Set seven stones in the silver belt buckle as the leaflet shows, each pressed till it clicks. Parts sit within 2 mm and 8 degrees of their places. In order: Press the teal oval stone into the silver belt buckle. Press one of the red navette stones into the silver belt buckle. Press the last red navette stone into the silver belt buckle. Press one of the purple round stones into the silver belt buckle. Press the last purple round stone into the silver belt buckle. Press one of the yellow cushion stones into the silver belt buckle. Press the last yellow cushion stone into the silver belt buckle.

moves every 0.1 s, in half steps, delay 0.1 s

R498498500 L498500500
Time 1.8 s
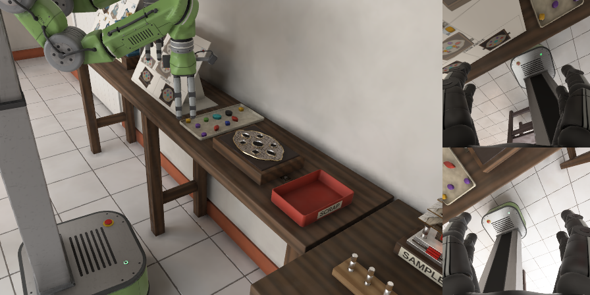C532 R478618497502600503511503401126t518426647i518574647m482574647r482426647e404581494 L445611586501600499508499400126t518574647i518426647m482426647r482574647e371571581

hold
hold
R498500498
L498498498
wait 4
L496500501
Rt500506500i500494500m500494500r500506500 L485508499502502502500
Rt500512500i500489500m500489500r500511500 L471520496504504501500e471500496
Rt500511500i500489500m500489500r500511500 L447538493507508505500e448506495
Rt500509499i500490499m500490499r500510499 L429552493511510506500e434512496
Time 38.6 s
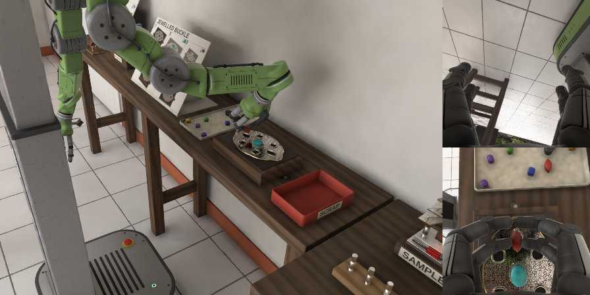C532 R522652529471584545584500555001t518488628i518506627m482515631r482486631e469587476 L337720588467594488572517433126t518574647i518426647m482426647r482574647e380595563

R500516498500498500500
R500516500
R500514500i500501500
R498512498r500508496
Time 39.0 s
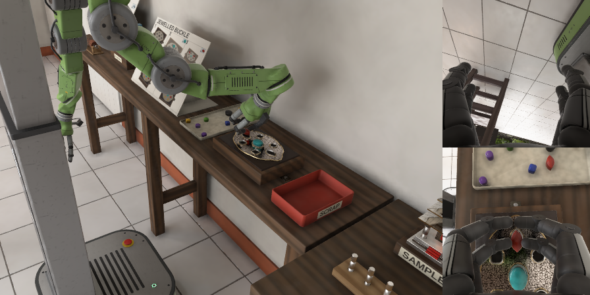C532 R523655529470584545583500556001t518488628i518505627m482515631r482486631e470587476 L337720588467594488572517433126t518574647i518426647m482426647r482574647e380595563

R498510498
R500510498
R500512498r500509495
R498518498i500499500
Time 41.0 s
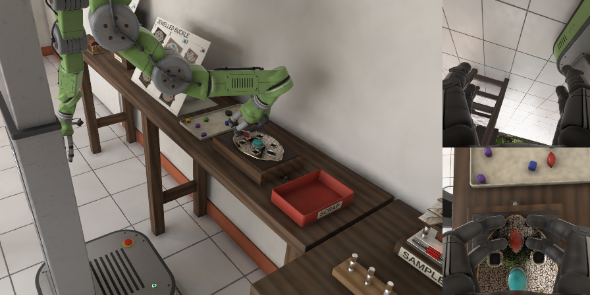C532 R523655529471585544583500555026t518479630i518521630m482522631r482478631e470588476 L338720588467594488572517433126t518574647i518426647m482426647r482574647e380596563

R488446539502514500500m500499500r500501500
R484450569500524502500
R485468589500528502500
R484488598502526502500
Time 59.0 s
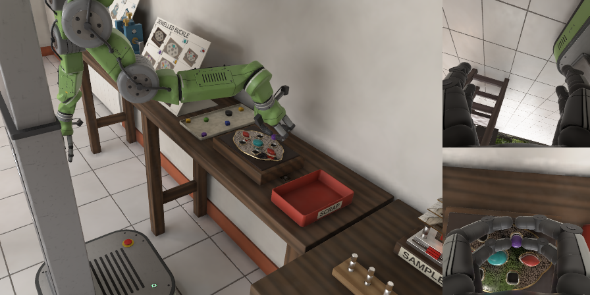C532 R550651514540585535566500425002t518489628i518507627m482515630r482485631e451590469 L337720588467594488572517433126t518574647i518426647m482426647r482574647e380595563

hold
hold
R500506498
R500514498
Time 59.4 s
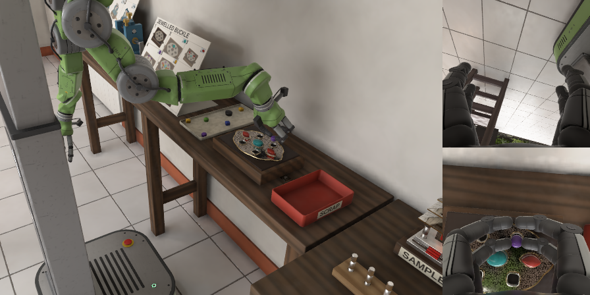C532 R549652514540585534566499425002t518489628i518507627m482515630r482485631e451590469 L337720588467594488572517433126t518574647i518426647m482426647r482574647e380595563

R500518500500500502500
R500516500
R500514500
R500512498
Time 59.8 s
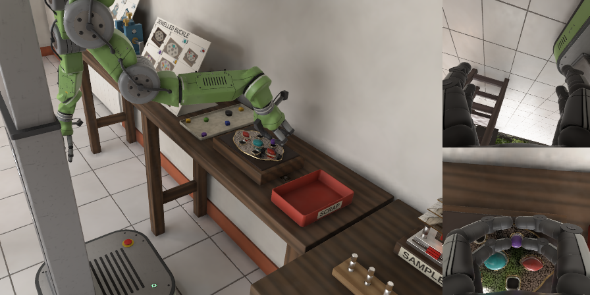C532 R550655514539585535566500425002t518489628i518507627m482515630r482485631e452591470 L337720588467594488572517433126t518574647i518426647m482426647r482574647e380595563

R500510498
R500512498
R500514500
R500522500
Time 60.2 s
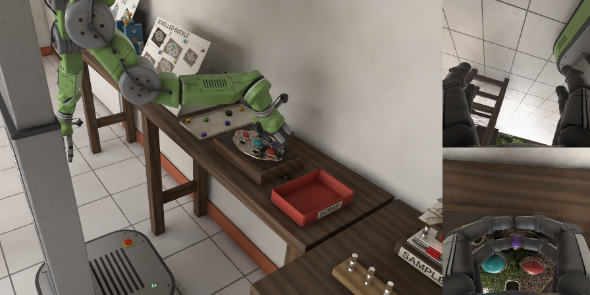C532 R550657514540585535566500425002t518489628i518507627m482515630r482485630e453591470 L337720588467594488572517433126t518574647i518426647m482426647r482574647e380595563

R500530500
R500534500
R498534500
R498532498
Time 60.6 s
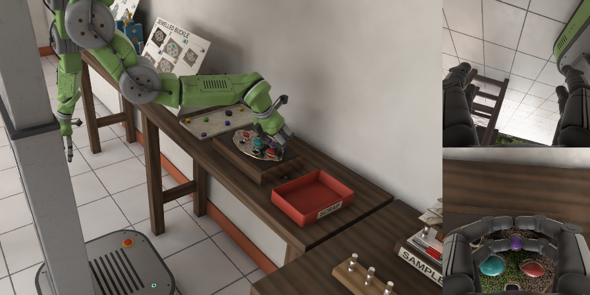C532 R550658514540585535566500425002t518489628i518507627m482515628r482484628e454591470 L337720588467594488572517433126t518574647i518426647m482426647r482574647e380595563

hold
hold
R498522498t500499501i500502501m500493500r500508500
R498514498t500496502i500507502m500498502r500503502
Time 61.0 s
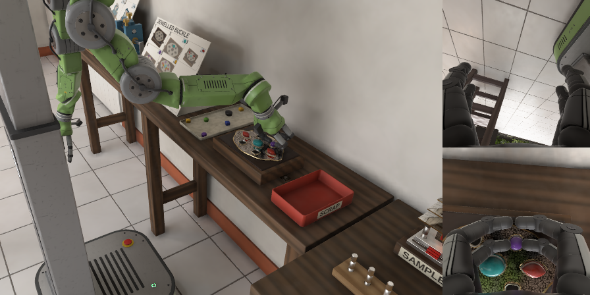C532 R550659514540585534566499425002t518489628i518507627m482515627r482484627e454591470 L337721588467594488572517433126t518574647i518426647m482426647r482574647e380595563

R498508498502500500500t500492503i500512504m500504503r500497503
R498500498t500492502i500513503m500506503r500494503
R498490498i500509502m500507503r500493503
R498480500m500507503r500493503
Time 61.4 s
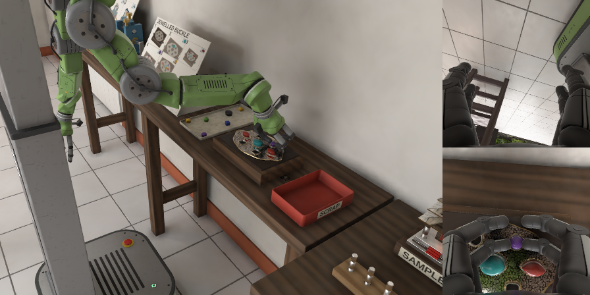C532 R550658514540585534566500425019t518482630i518517630m482516629r482484629e453591470 L337720588467594488572517433126t518574647i518426647m482426647r482574647e380596563

R495460503502496500500t500499500m500503501r500497501
R485446507500490500500m500501500r500500499
R469444517500480500500m500499499r500501499
R453454527500470500500
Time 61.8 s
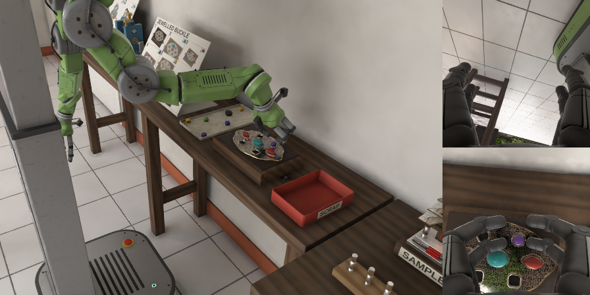C532 R549651515539585536568500427026t518479631i518521631m482522631r482478631e451590469 L337720588467594488572517433126t518574647i518426647m482426647r482574647e380596563

R444470533500462500500
R442482533500460500500
R444490533500460502500
R444494533500460502500
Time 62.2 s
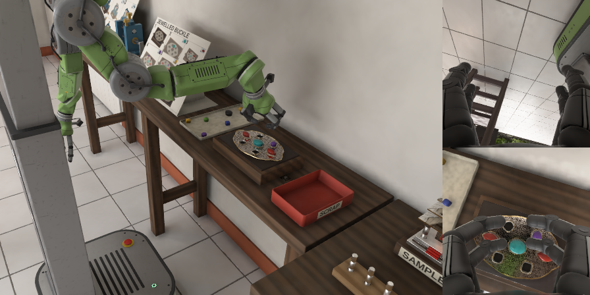C532 R538644522530585544583499445026t518479631i518521631m482521630r482479630e447589468 L337720588467594488572517433126t518574647i518426647m482426647r482574647e380595563

R444496533500460502500
R443498531500462502500e493504497
R445498530500462502500e496504499
R445500530500460502500e498502500
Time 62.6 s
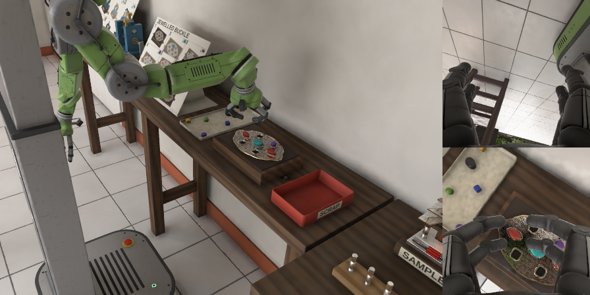C532 R526643528516585550595500470026t518479631i518521631m482521630r482479630e445589467 L337720588467594488572517433126t518574647i518426647m482426647r482574647e380596563

R445500530500460502500e500500500
R447502528502462502500e500500502
R449504528502462500500e502500502
R448506526500460500500e505500505
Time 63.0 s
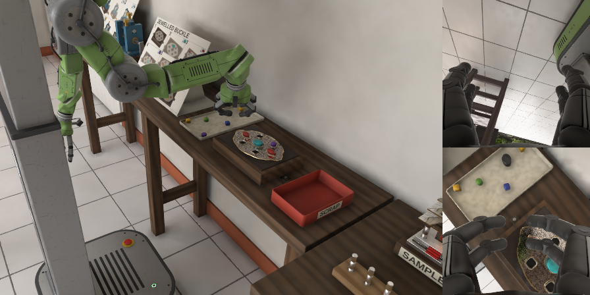C532 R514643535502585552600500497026t518479631i518521631m482521630r482479630e444589467 L337720588467594488572517433126t518574647i518426647m482426647r482574647e380596562

R450506523500460502500e510500506
R454506522500462502500e512500508
R457506520500462502500e512500510
R461506517500462500500e515500511
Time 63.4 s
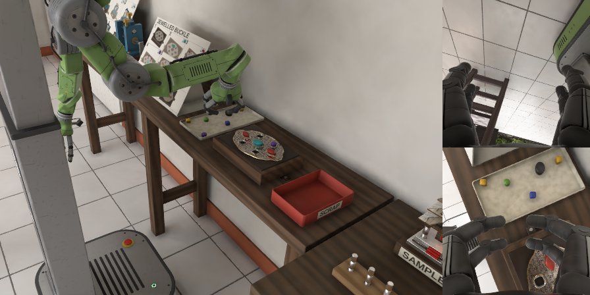C532 R503644540487585551597500525026t518479631i518521631m482521630r482479630e445589468 L337720588467594488572517433126t518574647i518426647m482426647r482574647e380596562

R464506514500462500500e517500513
R466506514500462500500e519498514
R472506510500462502500e520498516
R473506508500462502500e522498518
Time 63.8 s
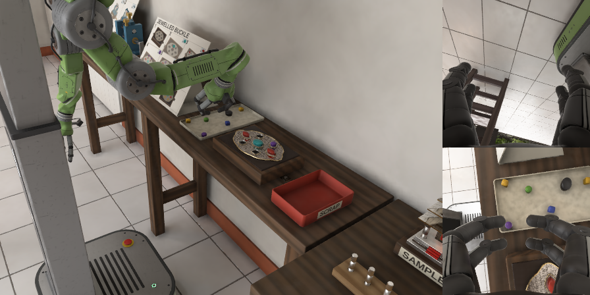C532 R495646543474586545587500550026t518479631i518521631m482521630r482479630e448589471 L337720588467594488572517433126t518574647i518426647m482426647r482574647e380596562

R477508505500462500500e521498520
R479510505500462500500e521498520
R480516502500462500500e523498522
R482526500498462500500e521500522
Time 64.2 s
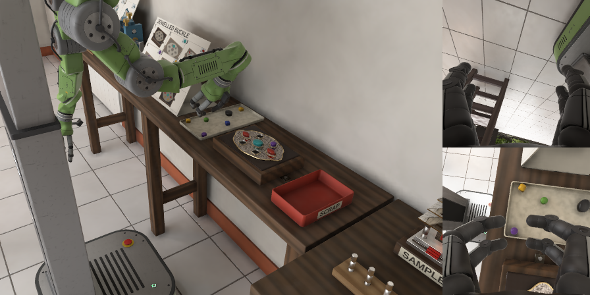C532 R490648545463585536570500572026t518479631i518521631m482521630r482479630e453589474 L337720588467594488572517433126t518574647i518426647m482426647r482574647e380596562

R485542499500466500500e521506522 Le502500498
R490552500500474500500
R492548500500484500500
R498534498
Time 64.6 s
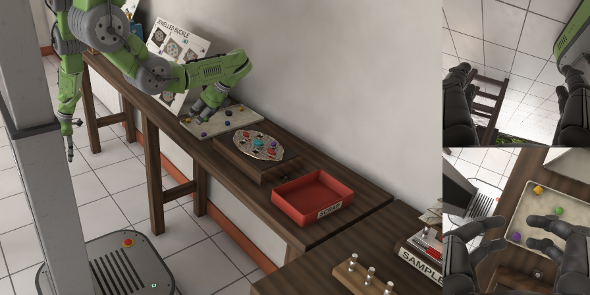C532 R486656545455585526550500586026t518479631i518521631m482521630r482479630e457590479 L337720588467594488572517433126t518574647i518426647m482426647r482574647e380596562

R499518496
hold
hold
hold
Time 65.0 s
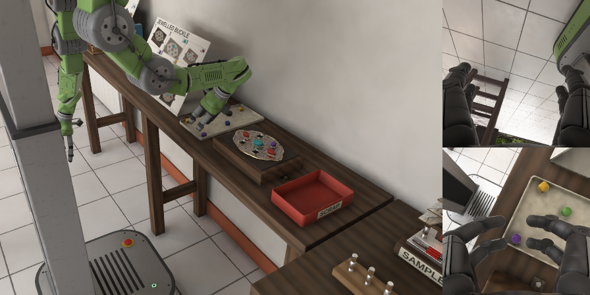C532 R486661545454586525548500588026t518479631i518521631m482521630r482479630e458590480 L337720588467594488572517433126t518574647i518426647m482426647r482574647e380596562

R500508498500498500500t500501500i500498500m500498500r500502500
R500518498t500502499i500496499m500497499r500503499
R498528498t500501500i500499500m500499500r500502500
R500532498t500501499i500497499m500498499r500502499
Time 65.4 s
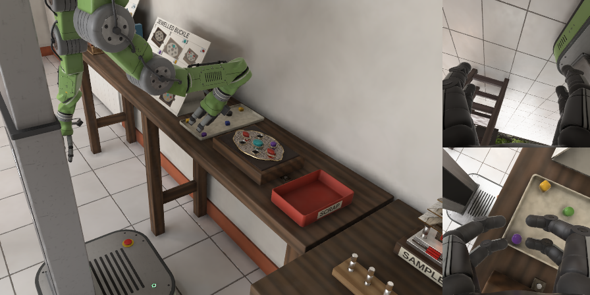C532 R486662545454585524547500588024t518480630i518520631m482520630r482480630e458591480 L337720588467594488572517433126t518574647i518426647m482426647r482574647e380596562

R500528498t500500501i500501501m500500501r500500501
R500520498
R500510498
Ri500501500
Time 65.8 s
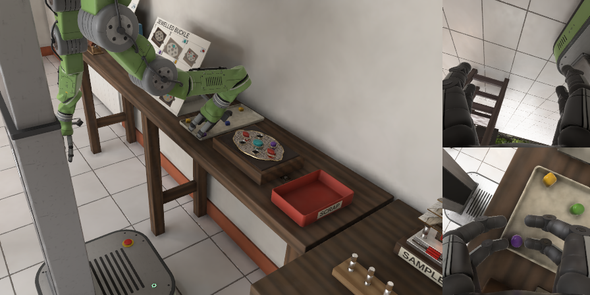C532 R486668545454585524547500588022t518480631i518519631m482519630r482481631e459591481 L337720588467594488572517433126t518574647i518426647m482426647r482574647e380596562

hold
hold
Rt500505500i500494500m500495500r500505500
Ri500495500
Rt500505500i500495500m500495500r500505500
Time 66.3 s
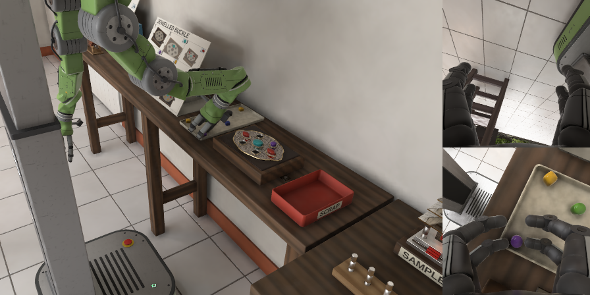C532 R486669545454586524547500588021t518481631i518519631m482519631r482482630e459591481 L337720588467594488572517433126t518574647i518426647m482426647r482574647e380596562

Rt500503500i500496500m500495500r500504500
Rt500503500m500499500r500501500
Rt500499498i500497498m500497498r500503498
Rt500500498i500496497m500494497r500506497
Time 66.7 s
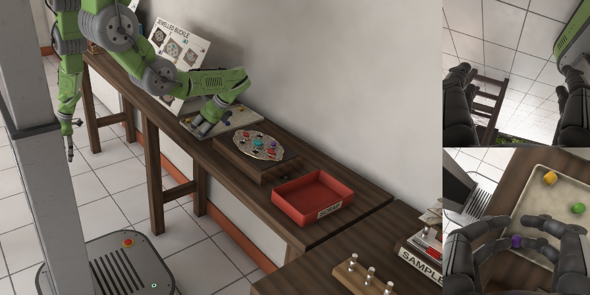C532 R486669545454586524547500588009t518487631i518513631m482515631r482485631e459591481 L337720588467594488572517433126t518574647i518426647m482426647r482574647e380596562

Rm500494497
Rt500501499i500497498m500493496r500506497
Rt500501499i500497498r500507496
Rt500502499m500492496r500508496
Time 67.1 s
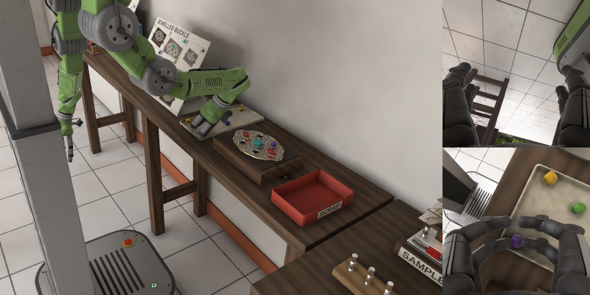C532 R486669545454586524547500588006t518487629i518509628m482515631r482485631e459591481 L337720588467594488572517433126t518574647i518426647m482426647r482574647e380596562

Ri500497499m500491495
Ri500498500r500509496
Ri500499500
R500496498
R500492498
